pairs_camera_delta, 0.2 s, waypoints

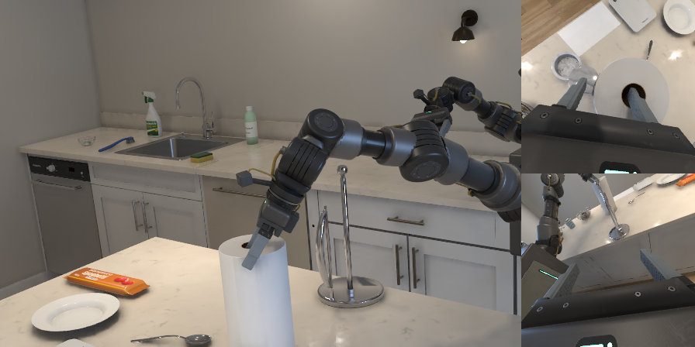R 485 -106 2134, -42 60 -69, -78 16 61, 110. L -19 155 1370, -46 85 25, 6 -25 97, 74. Camera 1670, -9 -97 -24

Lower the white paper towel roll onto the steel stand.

R: position x=+0 y=+0 z=+0 | L: position x=+0 y=+0 z=+1
